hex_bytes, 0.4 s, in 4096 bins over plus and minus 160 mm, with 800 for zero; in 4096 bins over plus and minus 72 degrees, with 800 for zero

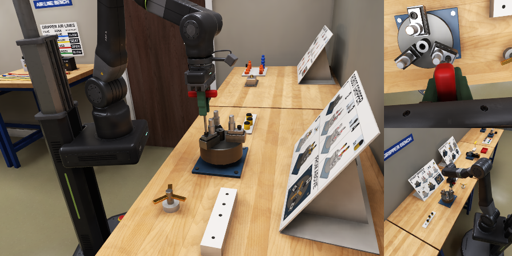R 10 296 776, 1 100 0, -33 0 -94, 17. Base. Camera 495, -3 41 91, 100 8 0

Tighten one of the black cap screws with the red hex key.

7FF80A7BD8047FD780FFF800800800
